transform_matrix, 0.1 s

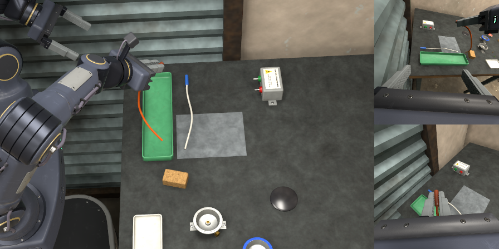R 453 100 217, 66 47 -59, 58 -81 0, 9. L 273 242 197, 78 -33 -53, -31 -94 14, 110. Camera 405 -883 1376, 7 57 -82, 99 -17 -4
right matrix: 0.479 0.583 0.656 0.453 0.341 -0.812 0.473 0.100 0.809 -0.003 -0.588 0.217; gripper: 0.009
left matrix: 0.546 -0.306 0.780 0.273 -0.051 -0.941 -0.334 0.242 0.836 0.142 -0.530 0.197; gripper: 0.110

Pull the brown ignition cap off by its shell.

right gripper: 0.000
left matrix: 0.546 -0.306 0.780 0.273 -0.051 -0.941 -0.334 0.242 0.836 0.142 -0.529 0.198
